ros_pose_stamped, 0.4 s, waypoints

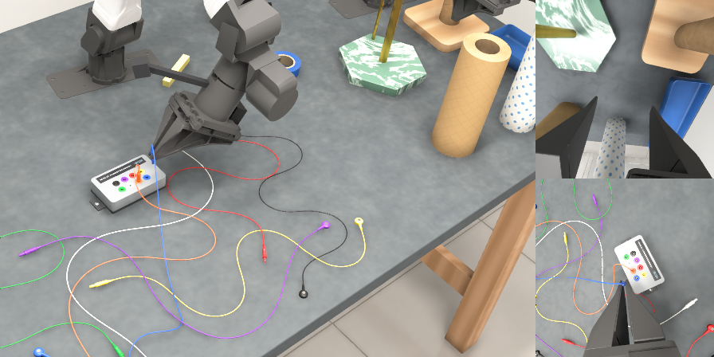R 356 -360 891, -1 -50 -87, -99 12 -6, 5. L 306 293 935, 4 -2 -100, -6 100 -3, 75. Camera 1188 -828 1793, -55 45 -70, 53 84 12
right_pose: {position: {x: 0.3563, y: -0.3600, z: 0.8905}, orientation: {x: 0.636, y: -0.727, z: 0.193, w: 0.174}}
right_gripper: {position: 0.0046}
left_pose: {position: {x: 0.3065, y: 0.2926, z: 0.9352}, orientation: {x: -0.029, y: 0.999, z: -0.013, w: 0.018}}
left_gripper: {position: 0.0750}

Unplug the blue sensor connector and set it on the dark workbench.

right_pose: {position: {x: 0.3644, y: -0.3146, z: 0.8802}, orientation: {x: 0.524, y: -0.844, z: 0.110, w: 0.039}}
right_gripper: {position: 0.0000}
